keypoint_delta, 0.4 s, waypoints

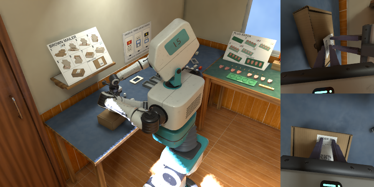R -242 1078 1340, -14 99 10, 60 0 80, 32. L -179 1069 1291, -69 50 52, -40 -86 30, 14. Base. Camera 1167, -2 58 81, 100 4 0

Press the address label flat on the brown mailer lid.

R502494499501500499501501499 L509475483517539489531538479 B500500500
